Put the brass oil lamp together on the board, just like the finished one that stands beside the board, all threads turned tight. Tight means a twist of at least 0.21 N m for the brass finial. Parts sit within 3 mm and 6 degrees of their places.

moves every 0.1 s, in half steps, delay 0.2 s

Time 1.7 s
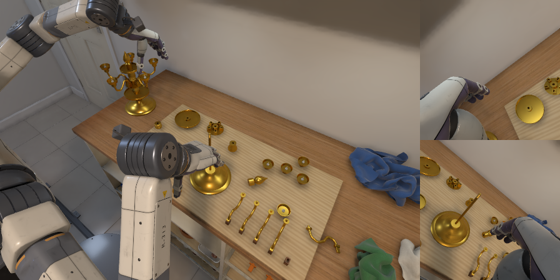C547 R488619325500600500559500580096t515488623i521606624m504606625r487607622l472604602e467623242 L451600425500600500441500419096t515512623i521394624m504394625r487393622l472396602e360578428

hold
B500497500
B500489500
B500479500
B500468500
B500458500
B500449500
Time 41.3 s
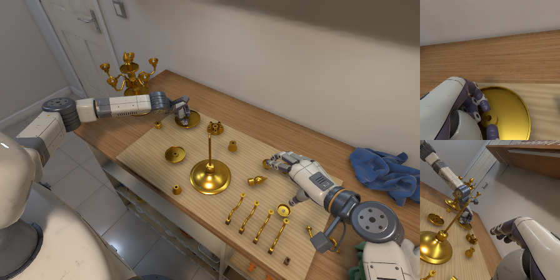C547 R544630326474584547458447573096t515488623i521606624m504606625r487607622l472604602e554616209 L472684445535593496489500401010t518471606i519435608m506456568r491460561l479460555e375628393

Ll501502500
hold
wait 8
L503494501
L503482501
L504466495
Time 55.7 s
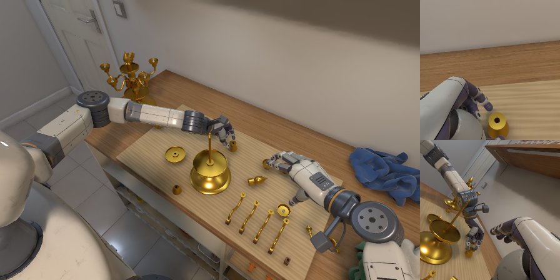C547 R544630327473584547459446574096t515488623i521606624m504606625r487607622l472604602e554616209 L520675401547587482464500407023t515481624i515428625m506457574r490460566l478461560e406623392

Lt500496500i500504500
Lt500496500i500504500
L500500500t500496500i500504500
Lt500496500i500504500
Lt500496500i500504500
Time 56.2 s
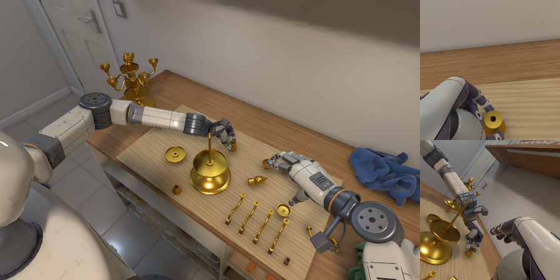C547 R544630327473584547459446573096t515488623i521606624m504606625r487607622l472604602e554616209 L520676401547587482464500407015t515475624i515434625m506457574r490460566l478461560e406624392

Lt500496500i500505500
Lt500496500i499500500
Lt500497499i500504499
Lt501491497i502511496m500500497r500500497l501500498
Lt501485495i503517494
Lt501484495i503517494m500500497r500500497l501500497
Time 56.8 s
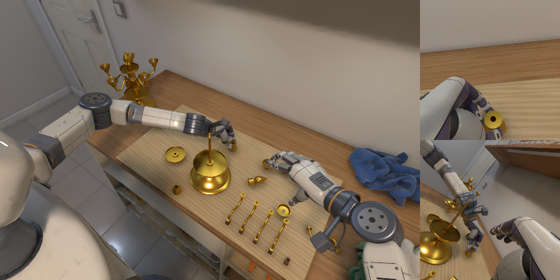C547 R544630327473584547459446573096t515488623i521606624m504606625r487607622l472604602e554616209 L520676401547587482464500407009t515471624i515437626m506457574r490460566l478461560e406624392

Lm500500497r500500497
Lm500500497r500500497l501500497
L500500500m500500497r500500497
Lm500500497r500500497l500500498
Lt503486496m500500497l500500498
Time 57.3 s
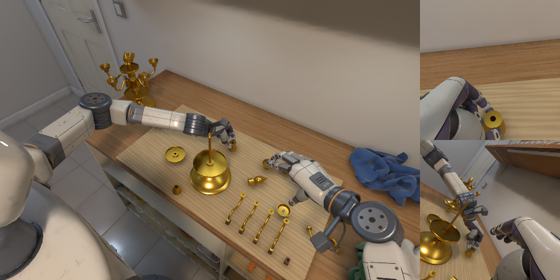C547 R544630327473584547459446573096t515488623i521606624m504606625r487607622l472604602e554616209 L520676401547587482464500407007t514469623i516438625m507456569r490460561l479461555e406624392

L500496500m500500497r500499497l500499498e501490502
L499476498e498482504
L497450495m500499497l500499499e494472506
L486422480r499499499l500499499e485460509
L474402464e474452511
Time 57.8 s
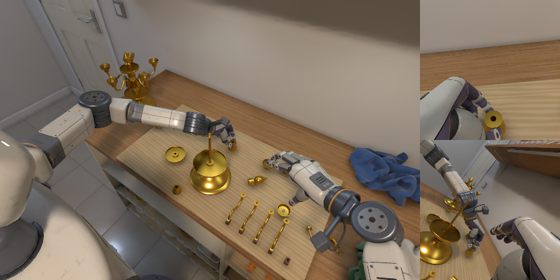C547 R544630327473584547459446574096t515488623i521606624m504606625r487607622l472604602e554616209 L520672400547587482464500407007t515469624i516438625m507456564r491459557l479460552e406621393

L468396454e471448510
L467396452r500499499l500499499e475444508
L466396451e475446505
L466396451e480448502
L466396451e486446499
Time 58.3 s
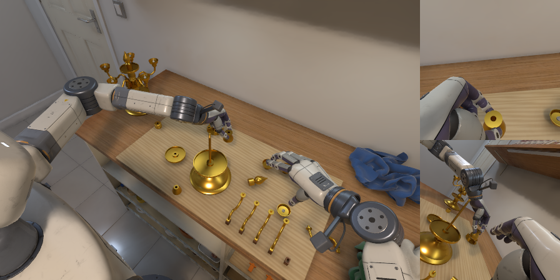C547 R544630327473584547459446573096t515488623i521606624m504606625r487607622l472604602e554616209 L513647390547587482464500407007t515469624i516438625m507455563r490458556l478458551e400608395

L466398451e485442498
L466396451e485438495
L465398449
L463416445
L462442444
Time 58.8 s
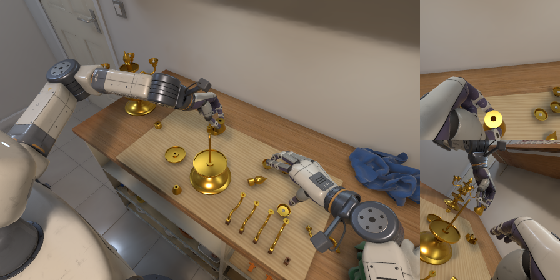C547 R544630327473584547459446573096t515488623i521606624m504606625r487607622l472604602e554617209 L504621377547587482464500407007t515469624i516438625m507455563r490458556l478458551e396594394

L469478456
L480508475
R500500500 L492516491
L498508497
hold
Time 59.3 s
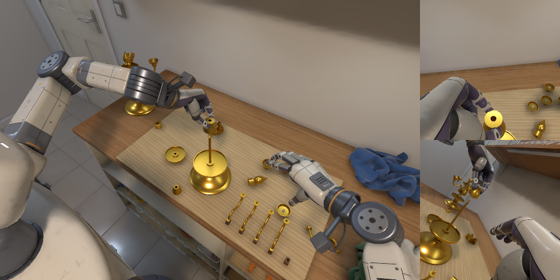C547 R544630327473584547459446573096t515488623i521606624m504606625r487607622l472604602e554617209 L497616368547587482464500407007t515469624i516439625m507455563r490458556l478458551e394590393

hold
hold
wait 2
L498500501502500499500
L498502501502500496500
hold
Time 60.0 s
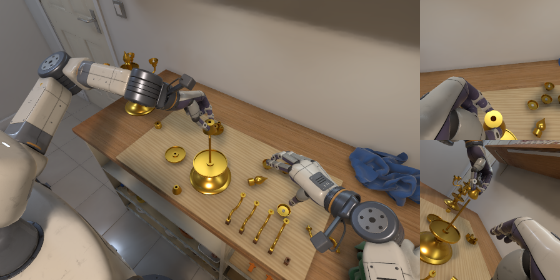C547 R544630327473584547459446574096t515488623i521606624m504606625r487607622l472604602e554616209 L497616368547587482464500407007t515469624i516439625m507455563r490458556l478458551e394591393

L499502498501500497500
L499502498501500497500t503485496r500499500
L499504498502500496500
L498506501
L498508501
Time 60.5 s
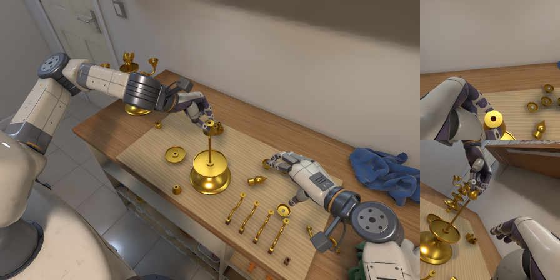C547 R544630327473584547459446573096t515488623i521606624m504606625r487607622l472604602e554616209 L497617368550585484464503407007t516469624i516438625m507455563r490457556l478458551e393592394

L500510500
L500510500
L500498500
L500494500
hold
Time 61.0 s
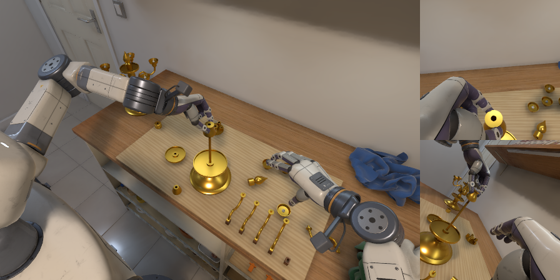C547 R544630326473584547459446573096t515488623i521606624m504606625r487607622l472604602e554616209 L497619368550585484464503407007t516469624i516439625m507455563r490457556l478458551e393593394

hold
hold
hold
L500502500
L503504501
L500504500
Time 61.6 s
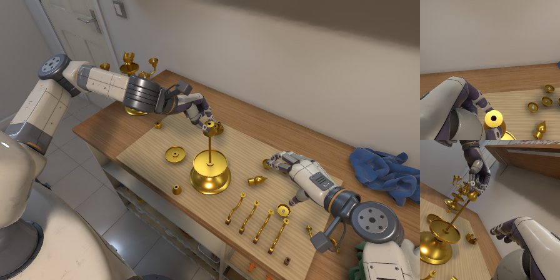C547 R544630327473584547459446573096t515488623i521606624m504606625r487607622l472604602e554616209 L497618368550585484464503407007t516469624i516439625m507455563r490457556l478458551e393593394

L497500499
hold
L496498498
L498498497
L501498497
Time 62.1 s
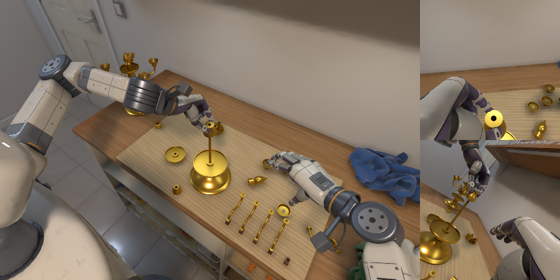C547 R544630327473584547459446573096t515488623i521606624m504606625r487607622l472604602e554616209 L497619368550585484464503407007t516469624i516439625m507455563r490457556l478458551e393593394

hold
L502498499
L502498499
L503498501
L501498502
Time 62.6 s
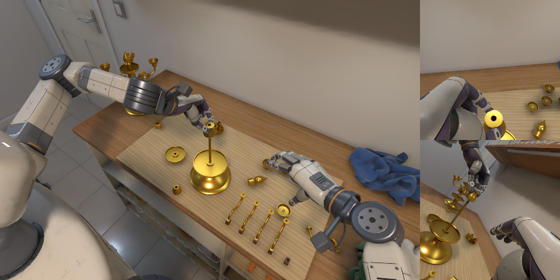C547 R544630327473584547459446574096t515488623i521606624m504606625r487607622l472604602e554616209 L497619367550585484464503407007t516469624i516438625m507455563r490457556l478458551e394593394

L499500503
L497500502
L497498499
hold
L499498498
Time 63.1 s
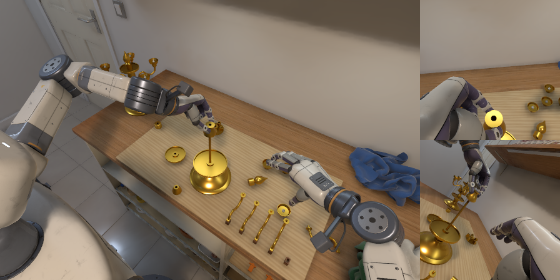C547 R544630327473584547459446573096t515488623i521606624m504606625r487607622l472604602e554616209 L497619368550585484464503407007t516469624i516438625m507455563r490457556l478458551e393593394

hold
hold
hold
L500502500
L500504500
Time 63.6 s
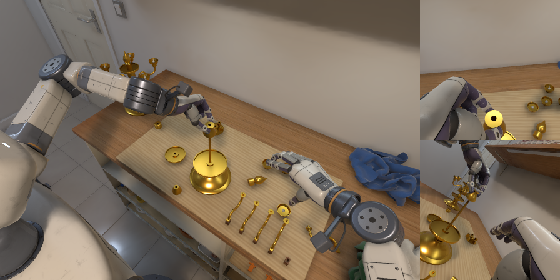C547 R544630327473584547459446573096t515488623i521606624m504606625r487607622l472604602e554616209 L497619368550585484464503407007t516469624i516438625m507455563r490457556l478458551e393593394

L499506498
L499506498
hold
L500502500
hold
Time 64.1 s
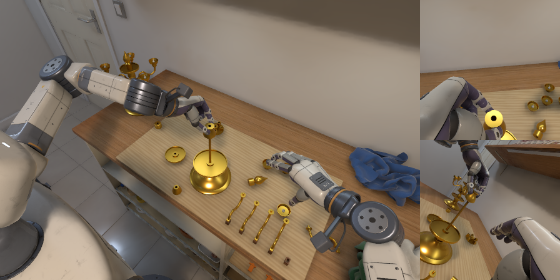C547 R544630327473584547459446574096t515488623i521606624m504606625r487607622l472604602e554616209 L497620368550585484464503407007t516469624i516438625m507455563r490457556l478458551e393594394

hold
hold
L498520501
L498544501
L498570501
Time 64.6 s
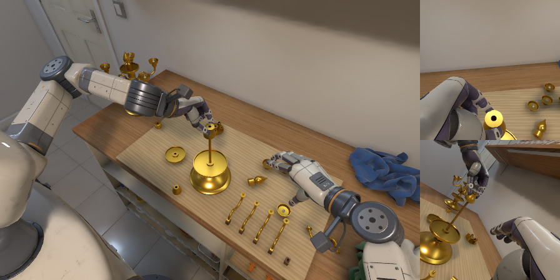C547 R544630326473584547459446573096t515488623i521606624m504606625r487607622l472604602e554616209 L497622368550585484464504407007t517469624i516439625m507455563r490457556l478458551e393595394

L500600500t499485495e500544504
L504628500
L504600500498500501500t500487496
L499578498
Re499498498 L496566498t504485495e500536500
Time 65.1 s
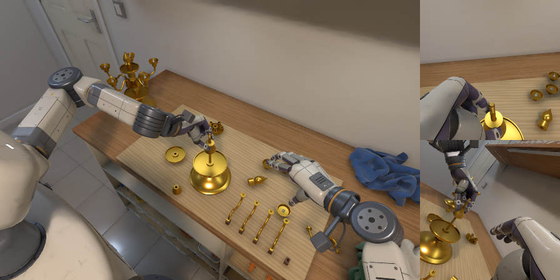C547 R544630327473584546459446574096t515488623i521606624m504606625r487607622l472604602e554617209 L497645368549585483464503407007t515469624i516439625m507455563r490457556l478458551e393606395

L499546498e502520499
L500530500
hold
L499502498
hold
